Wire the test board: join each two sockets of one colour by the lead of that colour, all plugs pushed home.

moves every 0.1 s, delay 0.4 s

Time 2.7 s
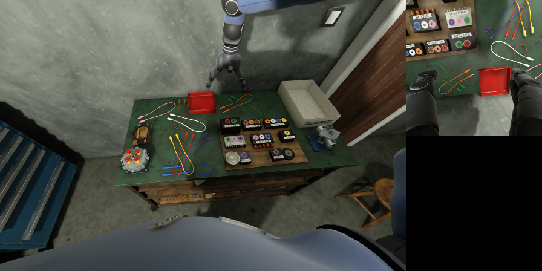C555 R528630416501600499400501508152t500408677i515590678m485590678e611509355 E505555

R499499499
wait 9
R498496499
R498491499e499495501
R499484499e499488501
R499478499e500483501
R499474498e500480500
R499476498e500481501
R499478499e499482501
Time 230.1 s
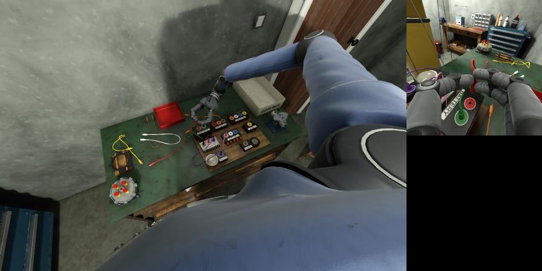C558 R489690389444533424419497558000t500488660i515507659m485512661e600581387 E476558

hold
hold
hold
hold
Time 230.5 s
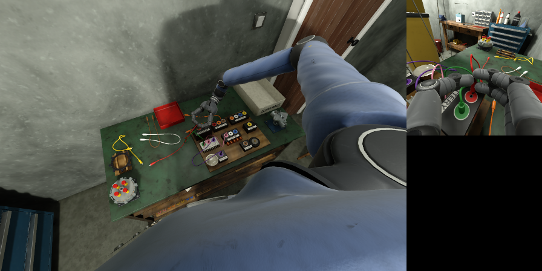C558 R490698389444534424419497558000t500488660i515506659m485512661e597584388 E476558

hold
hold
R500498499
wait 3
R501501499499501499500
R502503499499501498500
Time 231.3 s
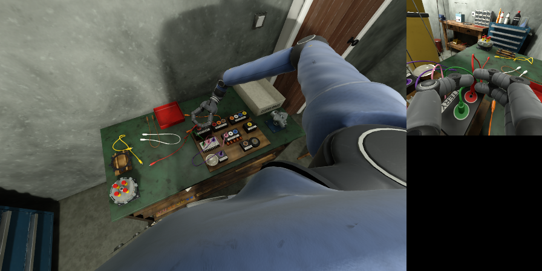C558 R490698390444534424419497558000t500488660i515507659m485512661e597584388 E476558

R501504499
R500504498
R499503497
R498502498
R499501498t500509494i500496498m500491496
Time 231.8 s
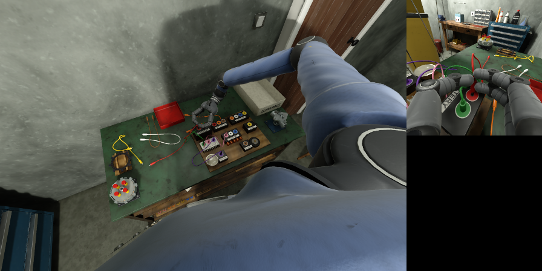C558 R490699390444534424419499559000t500488660i515507659m485512661e597584388 E476558

R500501498t500510493i500495497m500490495
R501502500t500511493i500494497m500489495
R502502501t500513492i500493496m500488494
R503502502t500514491m500487494
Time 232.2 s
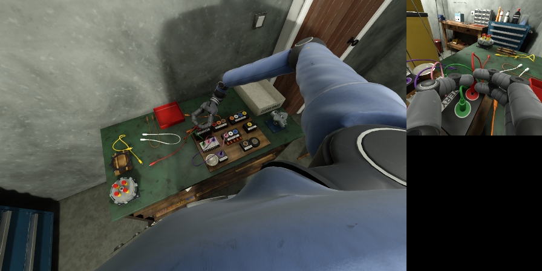C558 R490701390444534424419499559000t500487660i515507660m485512661e596586388 E476558

R503501503i500493495m500487493
R503501504
R504501504i500493496
hold
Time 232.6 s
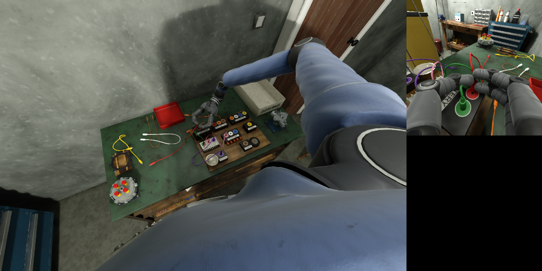C558 R490701390444534424419499559000t500488660i515507659m485512661e596586388 E476558

hold
R502501501500500499500
hold
hold
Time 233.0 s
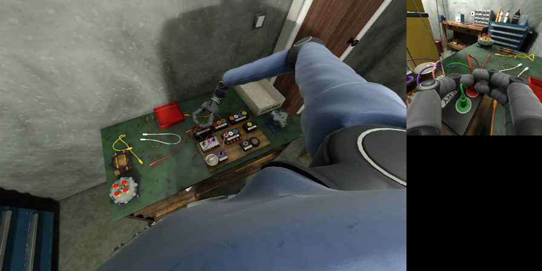C558 R491701391444534424419499559000t500488661i515506658m485512662e595585389 E476558

R502501501497500503500t500520486i500489494m500482489
R502501501494500506500t500522483i500487492m500480487
R502503501495500505500
R501504500t500523483i500487492m500479487
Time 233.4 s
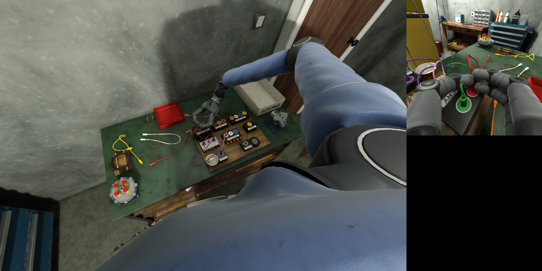C558 R491701391444534424419500559000t500488661i515506658m485512662e595585389 E476558

R501506499
R501508499
R501510500
R501509500
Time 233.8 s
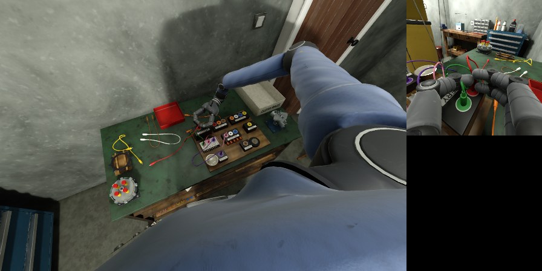C558 R492701392442524422419499559000t500488661i515505658m485512662e592589389 E476558

R501510499
hold
hold
hold
